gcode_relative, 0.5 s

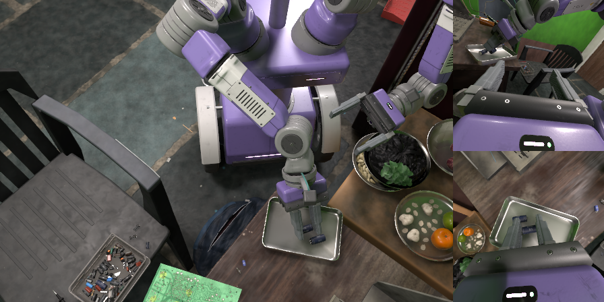R 632 -45 816, 63 13 -76, 21 -98 0, 31. L 425 80 865, 38 -92 -7, -92 -39 12, 94. Camera 890 -251 1739, -45 5 -89, 10 99 0

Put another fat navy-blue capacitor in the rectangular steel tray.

T1 G91 G1 X0.1 Y-0.3 Z-7.1 A0.1 B0.3 C0.0 S44.1
T2 G91 G1 X0.0 Y-0.1 Z0.0
